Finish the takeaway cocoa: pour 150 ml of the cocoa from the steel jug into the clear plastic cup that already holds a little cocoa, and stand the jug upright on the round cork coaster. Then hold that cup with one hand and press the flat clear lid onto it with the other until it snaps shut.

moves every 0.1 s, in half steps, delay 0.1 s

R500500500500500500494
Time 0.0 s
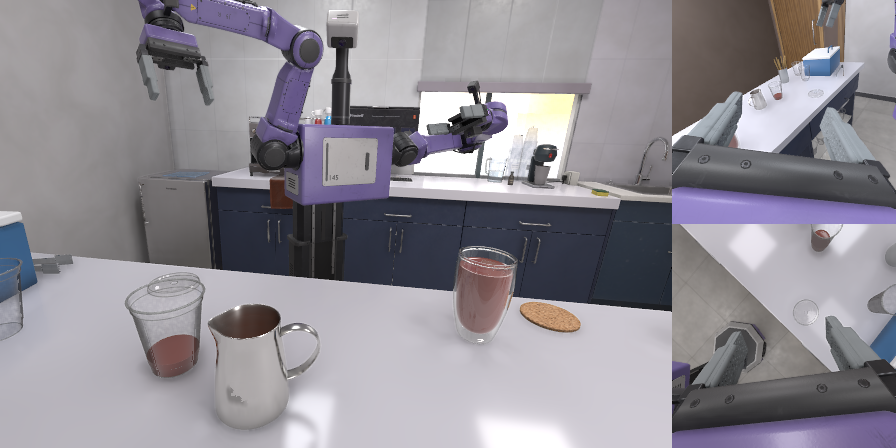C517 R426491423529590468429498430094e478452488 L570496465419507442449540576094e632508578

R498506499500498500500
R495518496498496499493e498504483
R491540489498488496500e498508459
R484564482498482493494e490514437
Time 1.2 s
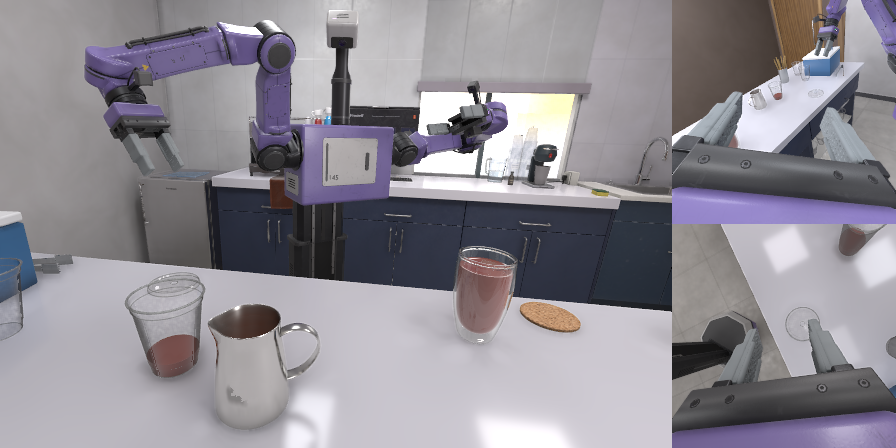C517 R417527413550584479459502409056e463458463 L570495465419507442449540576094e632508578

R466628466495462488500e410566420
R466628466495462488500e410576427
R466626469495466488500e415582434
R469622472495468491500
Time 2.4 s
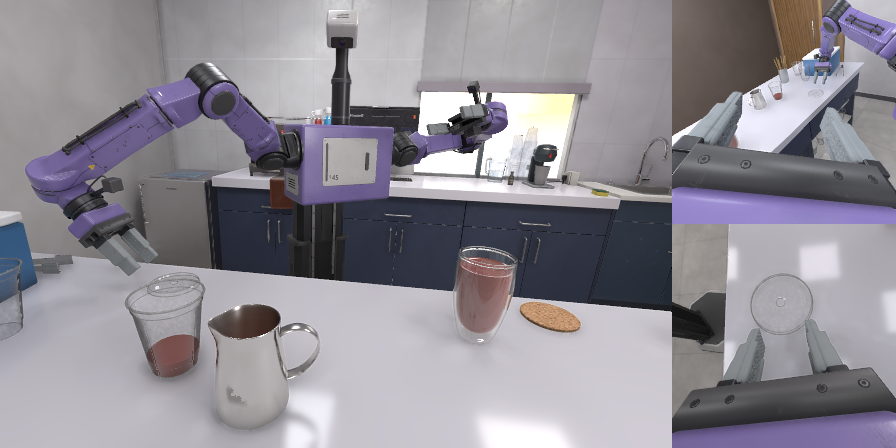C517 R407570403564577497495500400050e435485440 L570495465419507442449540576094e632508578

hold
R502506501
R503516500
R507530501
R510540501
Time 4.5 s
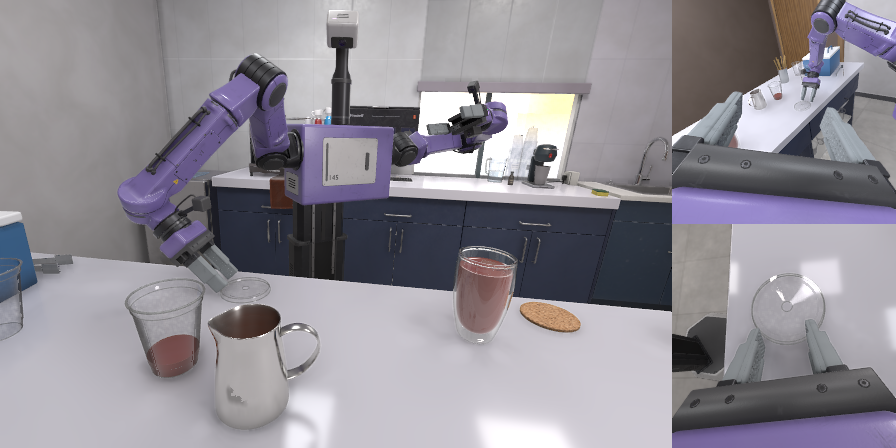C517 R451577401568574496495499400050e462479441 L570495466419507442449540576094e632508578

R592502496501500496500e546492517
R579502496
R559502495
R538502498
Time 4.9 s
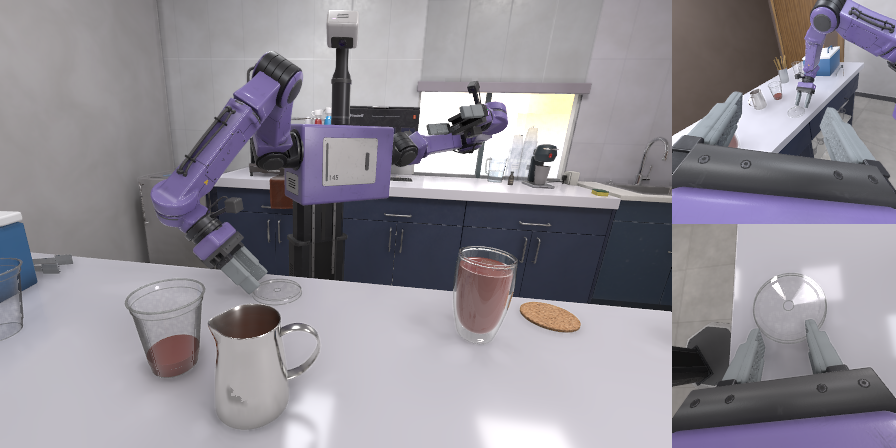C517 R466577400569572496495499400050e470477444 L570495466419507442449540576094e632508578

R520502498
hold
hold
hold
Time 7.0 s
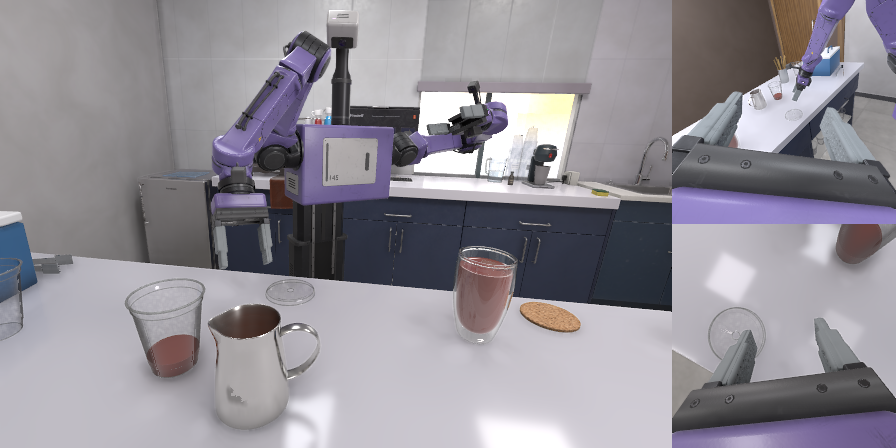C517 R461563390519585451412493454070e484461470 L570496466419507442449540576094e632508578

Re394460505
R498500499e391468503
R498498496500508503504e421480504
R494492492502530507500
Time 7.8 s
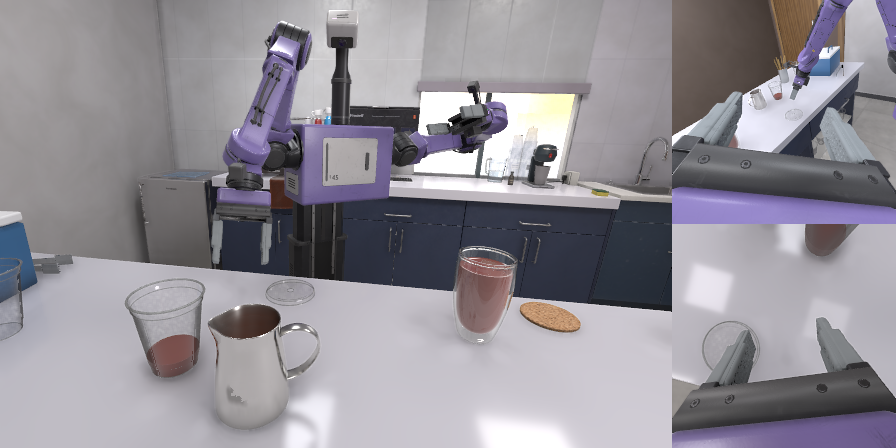C517 R460561388502586450404488475074e473455473 L570496465419507442449540576094e632508578

Re457488498
R493500499500506500503e473494498
R491494492499524504500e545512506
R489488485495542509504e606532510
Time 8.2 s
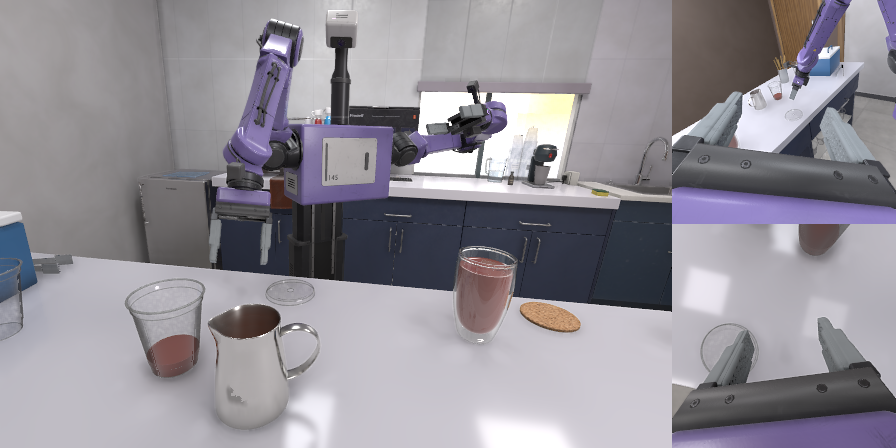C517 R458562388501586450403488478077e469453473 L569495465419507442449540576094e632508578

R488484477486546507500e604534509
R484488469475538502503
R478494464463522498500
R471500460454510496504e313470459
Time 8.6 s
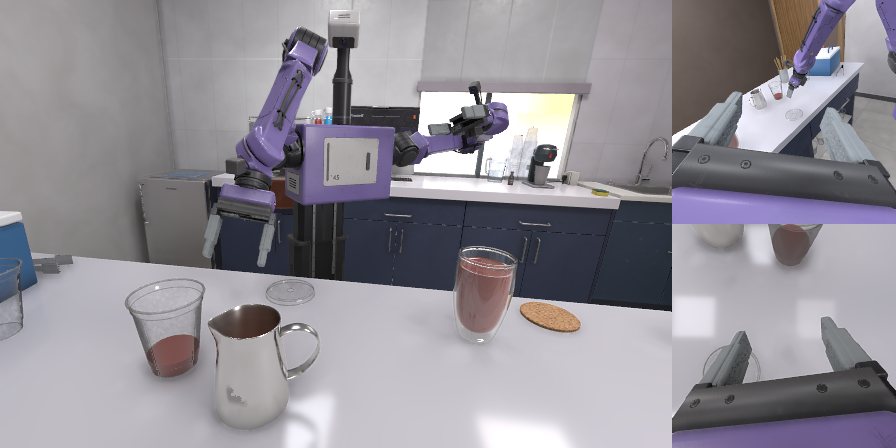C517 R457559384486582444401484502084e481457474 L571496465419507442449540576094e632508578

R472500458447500492500e265488447
R480496452440496491504e282522443
R487492450435492490500e323546441
R489490451435492490500
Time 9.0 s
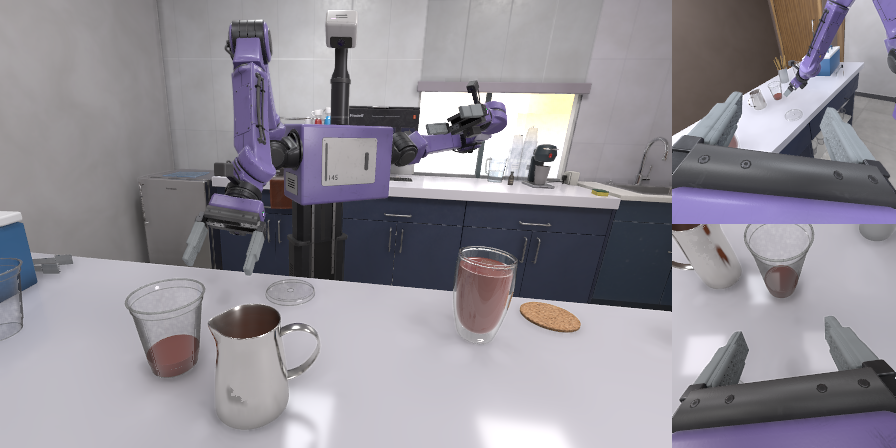C517 R452560377487563424401489507092e451455467 L569495465419507442449540576094e632508578

R487492453435492490500
R483494455438494490500
R482502453445494491500
R484510453454494493500
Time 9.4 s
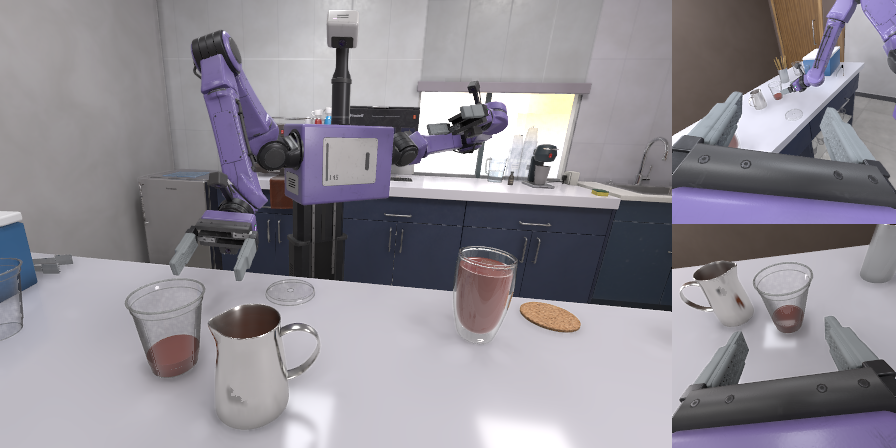C517 R450558370493534406400496506092e433465457 L570495465419507442449540576094e632508578

R489522451467496496500
R493528455e507556451
R495528462490500499500
R497522472
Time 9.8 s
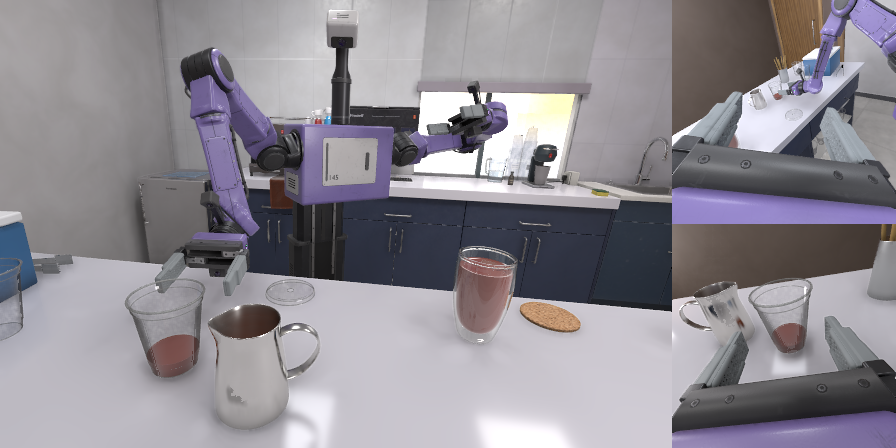C517 R448561362496517401400500504092e431476447 L570496465419507442449540576094e632508578

hold
hold
hold
R500500500
hold
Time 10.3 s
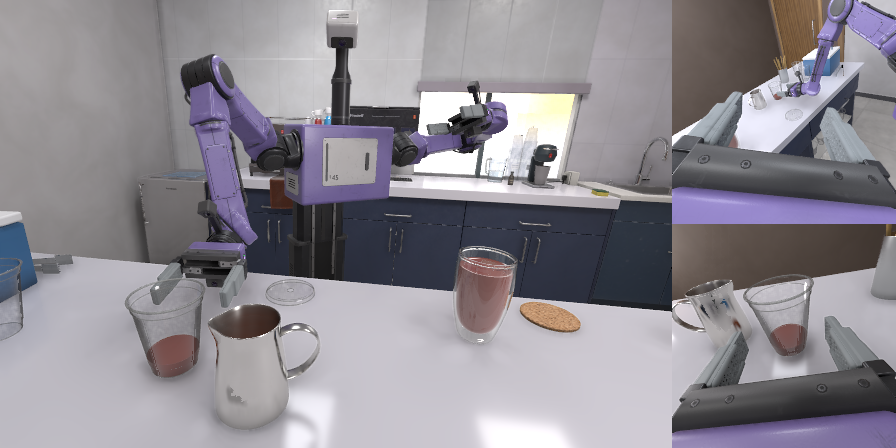C517 R448564359496515401400500504092e432479444 L570495465419507442449540576094e632508578

hold
R499502492
R498502480
R498506462
R497508448
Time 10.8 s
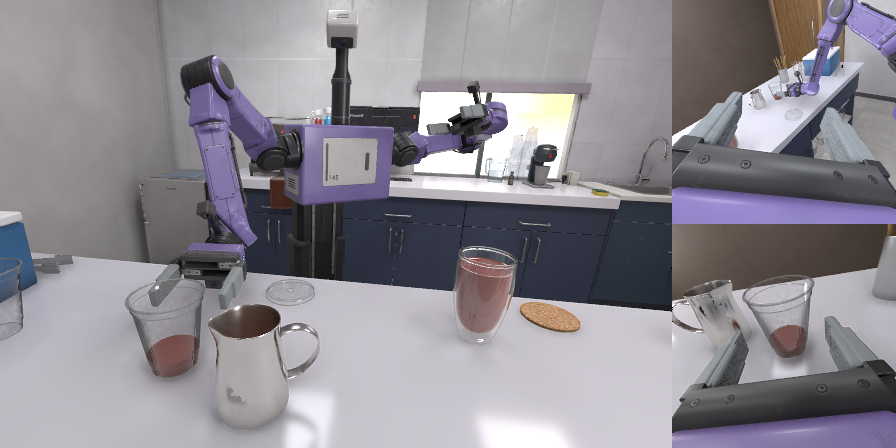C517 R448564357496515401400500504092e432480444 L570495465419507442449540576094e632508578

R499510439
R497510438
R499508445
R497506453e507522485
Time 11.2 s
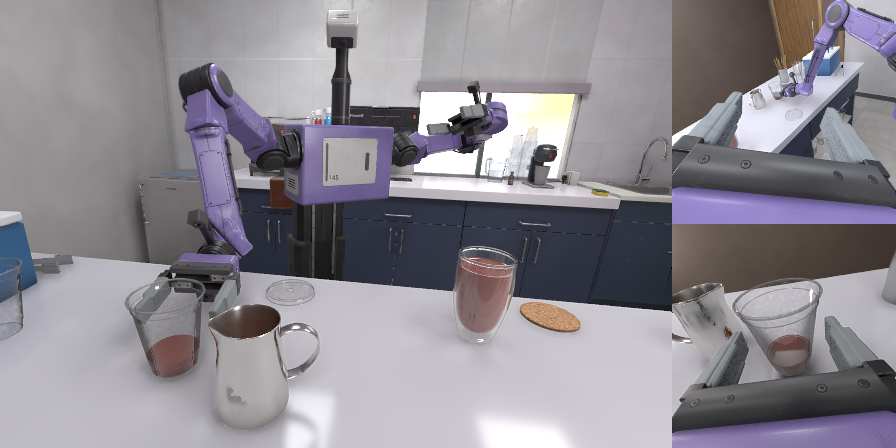C517 R447566347496515401400500504092e431485440 L570496465419507442449540576094e632508578

R498504467e509514489
R498504477
hold
R499500494
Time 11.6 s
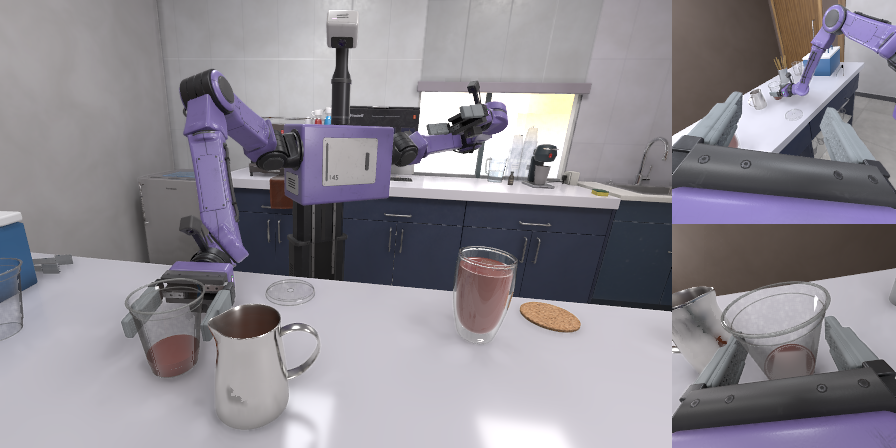C517 R447566342496515401400500504092e432487439 L570496465419507442449540576094e632508578

hold
R500500500500500500497
hold
R500500500500500500497
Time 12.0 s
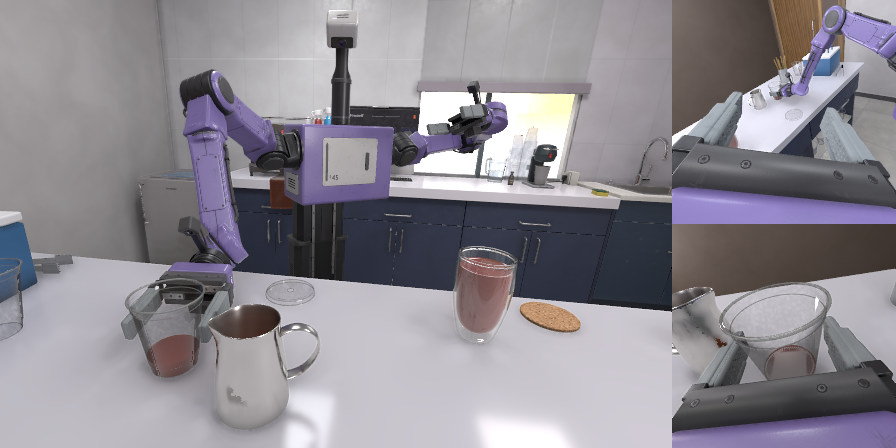C517 R447566342496515401400500504089e433488439 L570495465419507442449540576094e632508578

hold
R500498500500500500497
hold
R500500500500500500497
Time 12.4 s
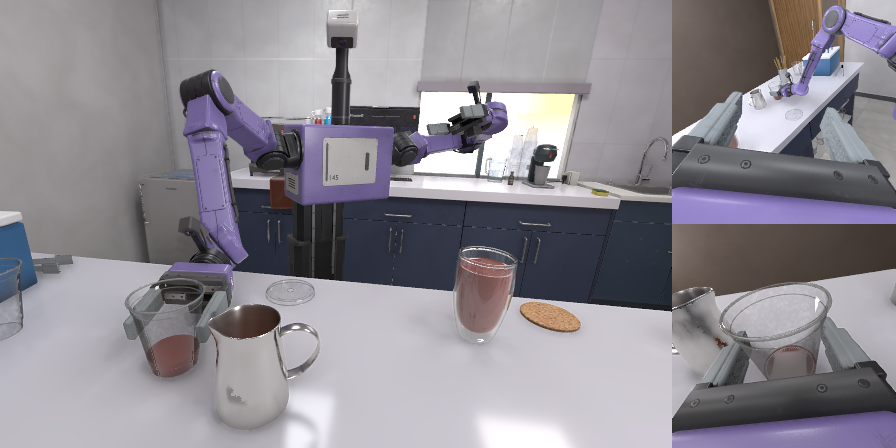C517 R447566342496515401400500504083e433488439 L570495465419507442449540576094e632508578

hold
R500500500500500500497
hold
R500500500500500500497
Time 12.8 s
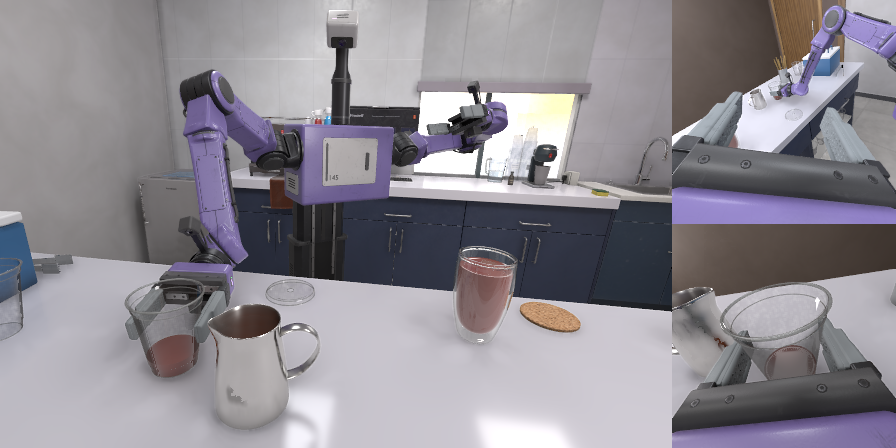C517 R447566342496515401400500504078e433488439 L570496465419507442449540576094e632508578

hold
hold
hold
R502498501
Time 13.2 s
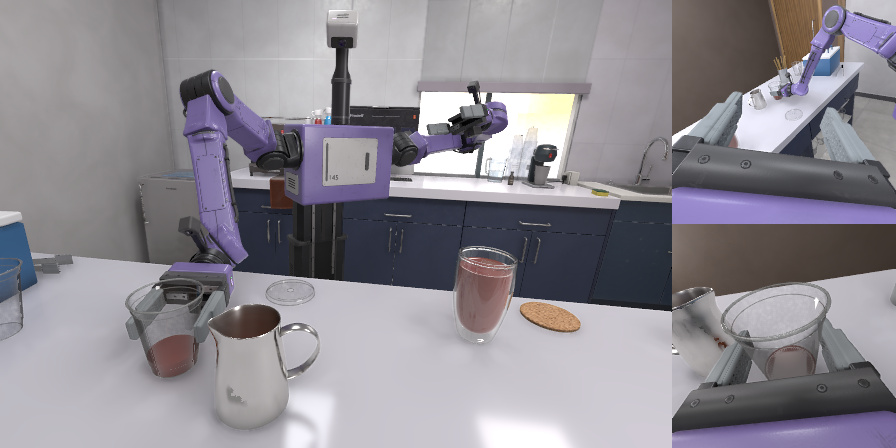C517 R447566342496515401400500504077e433488439 L570495465419507442449540576094e632508578

R502496501
R500490500
R499484502
R503478505500498500500
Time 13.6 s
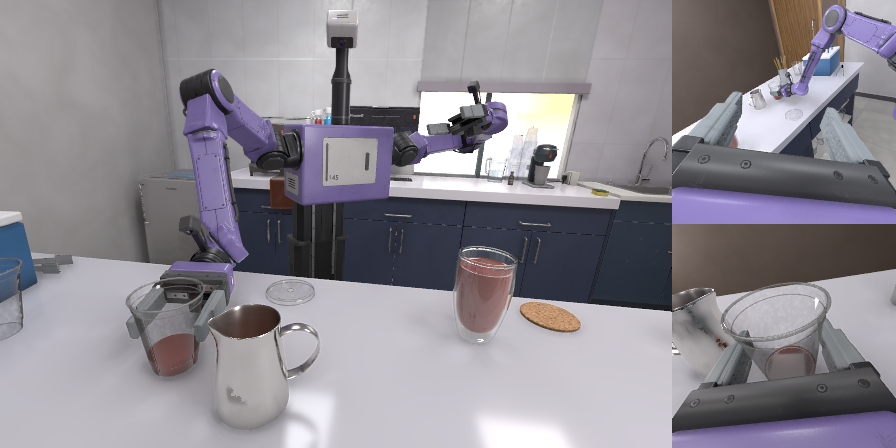C517 R447566342496516401400500504077e433487439 L570496465419507442449540576094e632508578

R509476511
R519478518500494500500
R527482527500492500500
R538488539500490500500
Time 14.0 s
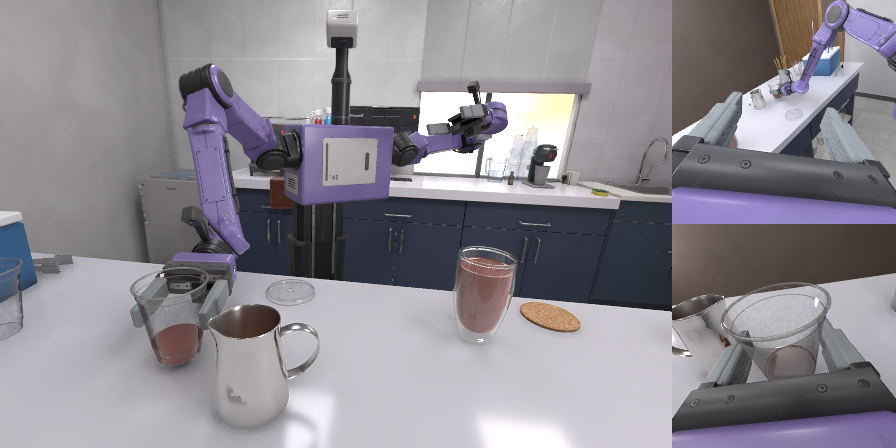C517 R449562344498516401400500502077e432484441 L570495465419507442449540576094e632508578

R547494547500488500500e509478511
R556498552500486500500
R563500553500484500500
R567500551500484500500
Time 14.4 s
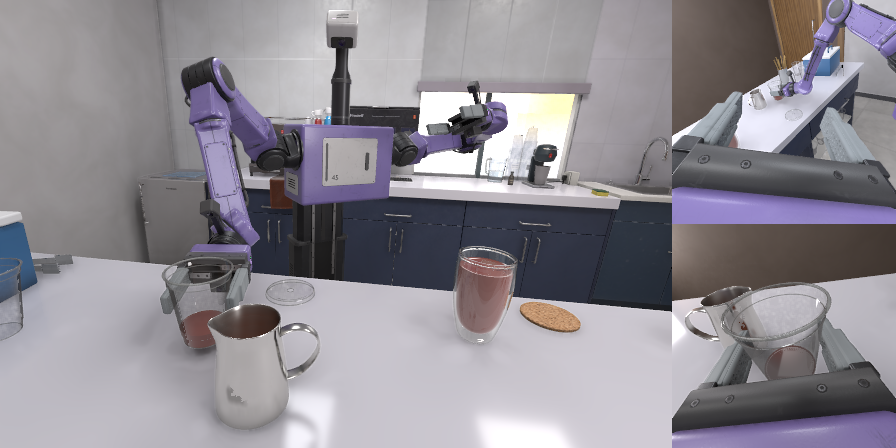C517 R456561351504516401400500496077e432481443 L570496465419507442449540576094e632508578

R571500546500484500500
R573500540500484500500e525492498
R574500536500484500500
R578500534500484500500
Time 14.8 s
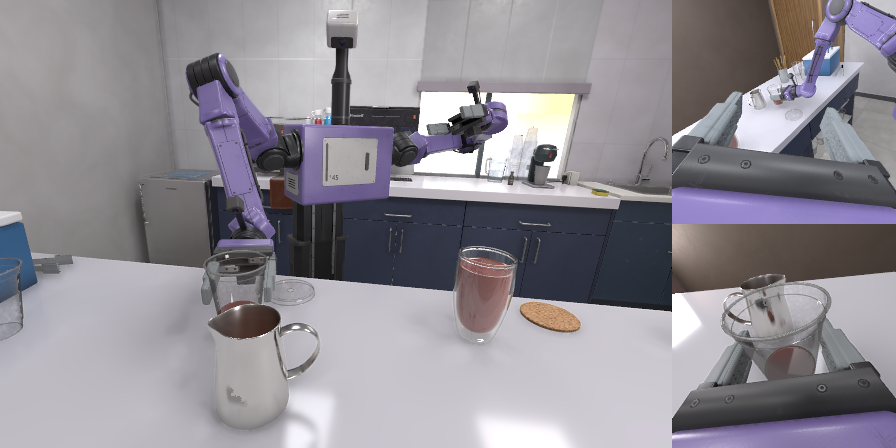C517 R468561358513516402401500487077e435479443 L570495465419507442449540576094e632508578

R579500530498486499500
R581500528500484500500
R580500525500484500500e532500493
R582500524500484500500e536498494
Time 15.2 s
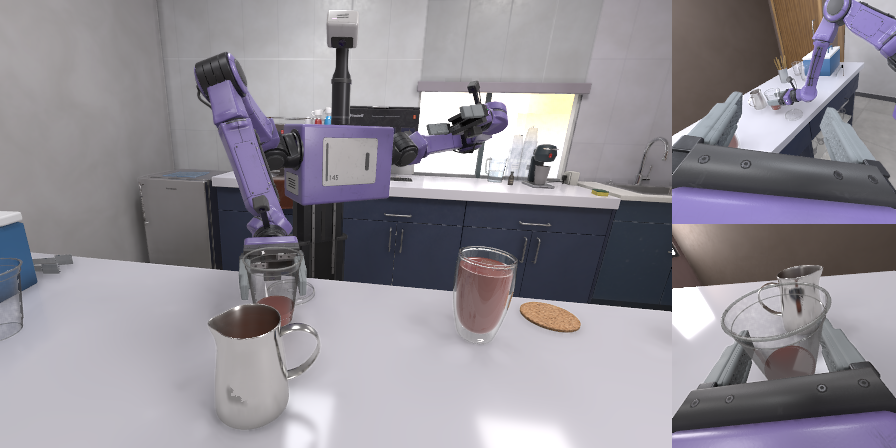C517 R480561363521516404402500479077e439478442 L570496465419507442449540576094e632508578

R582500524500484500500
R583500522500484500500
R581500521500484500500
R583500520500484500500
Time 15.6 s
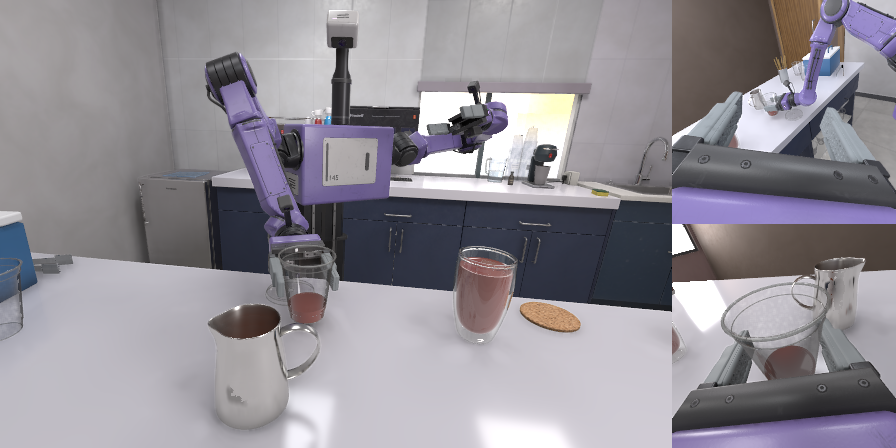C517 R494561367529516406405500470077e445478441 L570496465419507442449540576094e632508578

R578502518500486500500
R571502518500486500500e534506494
R561504514500488500500e534506494
R547508513500490500500
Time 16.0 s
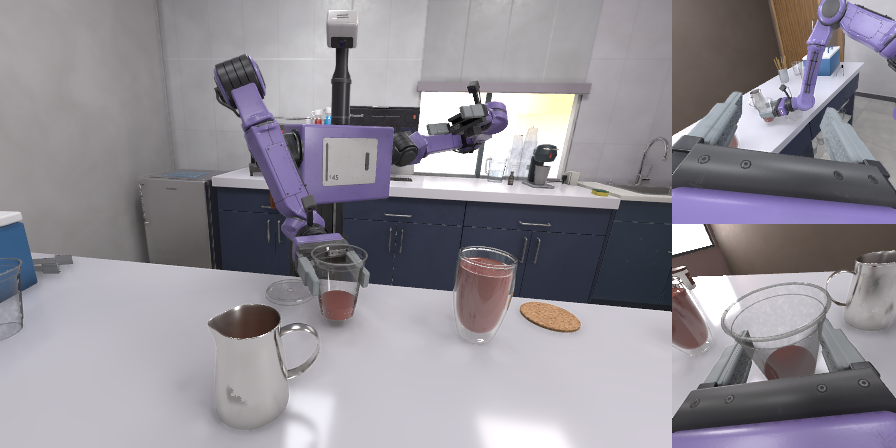C517 R506562370537516408407500463077e450480440 L570495465419507442449540576094e632508578

R534508510
R519510505500496500500
hold
R503504500
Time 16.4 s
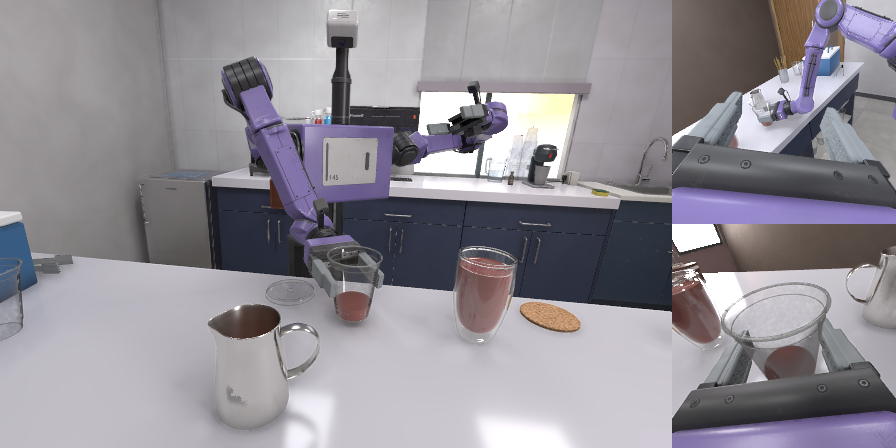C517 R512563371540516410409500459077e454481439 L570496465419507442449540576094e632508578

hold
hold
R499500502
hold
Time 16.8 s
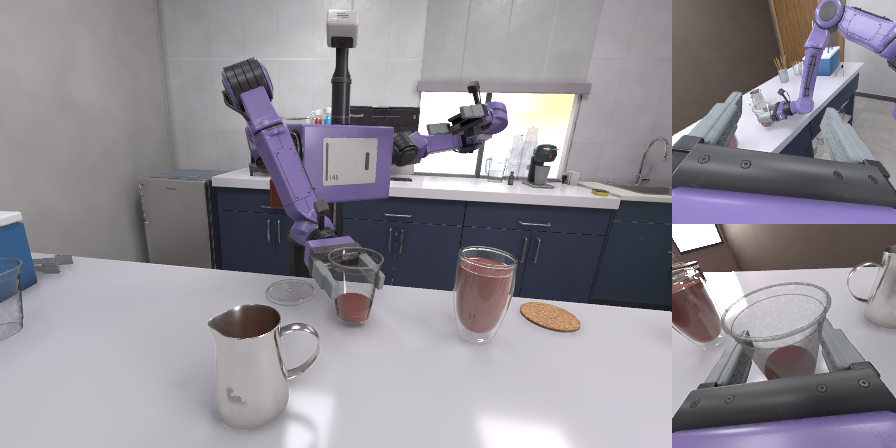C517 R512564371540516410409500459077e454481439 L570496465419507442449540576094e632508578

hold
hold
R500502500
R500504500
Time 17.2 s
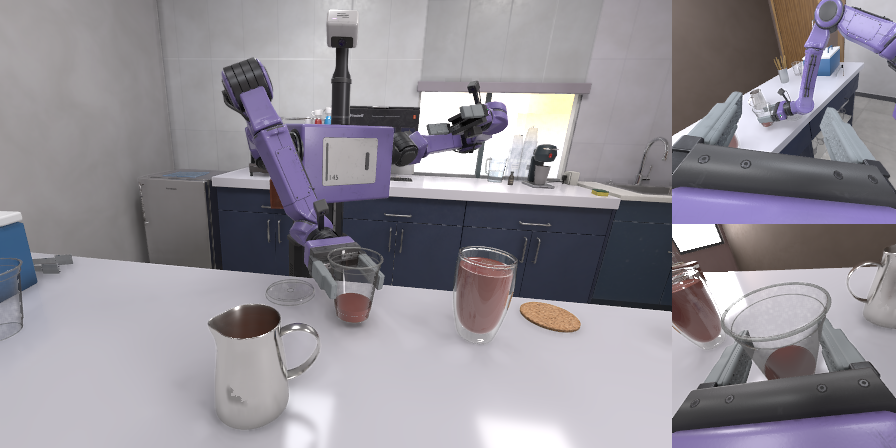C517 R512564371540516410409500459077e454481439 L570496465419507442449540576094e632508578

R500510500
R500512500
R500512500
R500510500
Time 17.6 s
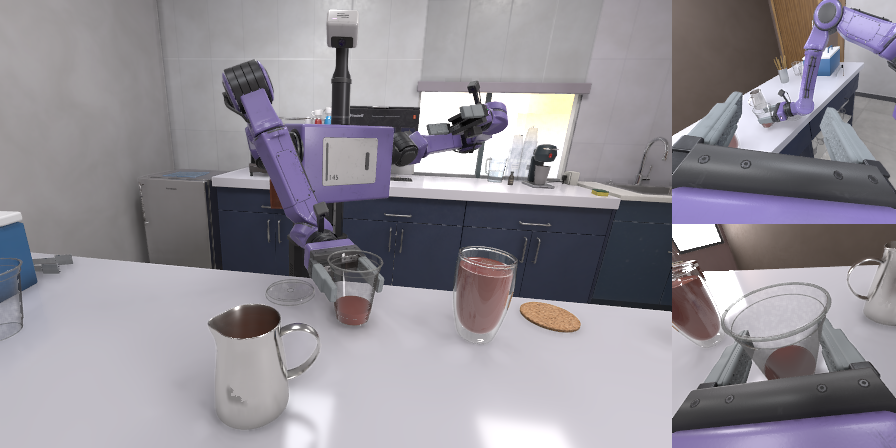C517 R512565371540516410409500459077e454482438 L570496465419507442449540576094e632508578

hold
hold
hold
hold
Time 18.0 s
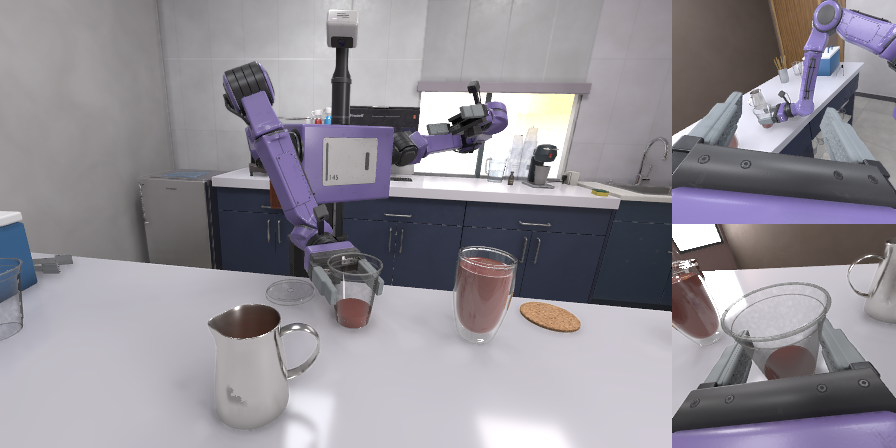C517 R512566371540516410409500459077e455483438 L570496465419507442449540576094e632508578

R500500500500500500517
hold
hold
hold
